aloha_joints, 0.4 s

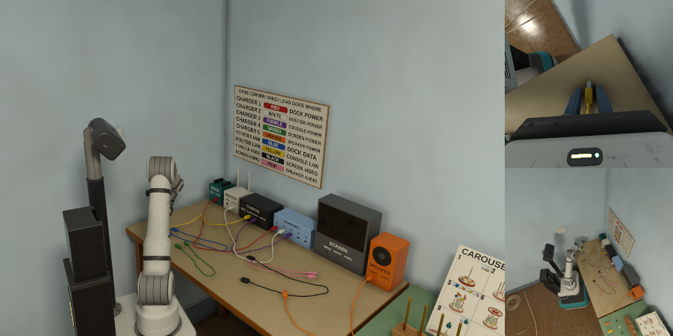R joints -64 28 99 28 63 -121, 203 503 17, -43 9 -90, 17 98 1, 27. Torso joints 282. Base. Camera -265 -1194 970, 46 81 -36, 87 -49 3
[-1.114, 0.484, 1.725, 0.490, 1.107, -2.119, 0.24, 0.282, 0.000, 0.000, 0.000]

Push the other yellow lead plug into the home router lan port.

[-1.091, 0.440, 1.737, 0.476, 1.145, -2.118, 0.25, 0.282, 0.000, 0.000, 0.000]
